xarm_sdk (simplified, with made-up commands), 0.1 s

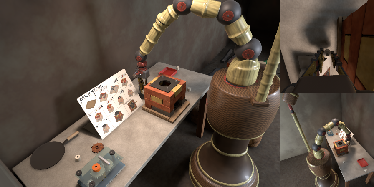R 645 -93 97, 1 0 -100, -90 43 -1, 25. Base. Camera 356 1072 949, 21 -78 -59, -98 -20 -9
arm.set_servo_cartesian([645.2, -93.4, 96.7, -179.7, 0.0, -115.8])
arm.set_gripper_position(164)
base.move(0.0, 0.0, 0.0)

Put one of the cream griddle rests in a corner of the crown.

arm.set_servo_cartesian([645.1, -93.5, 149.9, -180.0, -0.1, -115.8])
arm.set_gripper_position(116)
base.move(0.1, 0.0, 0.0)
